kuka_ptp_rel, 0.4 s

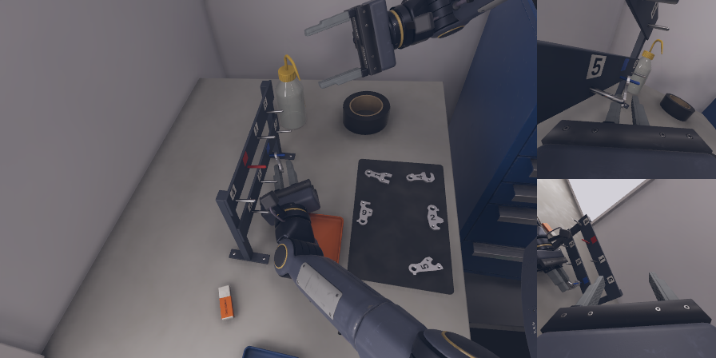R joints 28 14 -24 107 -86 -68 159, 500 -429 296, 93 34 -11, 24 -37 90, 80. L joints -25 99 14 39 94 39 56, 583 -370 67, 22 -98 -5, -93 -22 30, 18. Torso joints 435. Camera 472 96 631, 20 -60 -78, -98 -12 -15

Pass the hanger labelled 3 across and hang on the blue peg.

L: PTP_REL {A1 0.56, A2 -0.76, A3 0.27, A4 1.53, A5 0.30, A6 0.10, A7 -1.03}
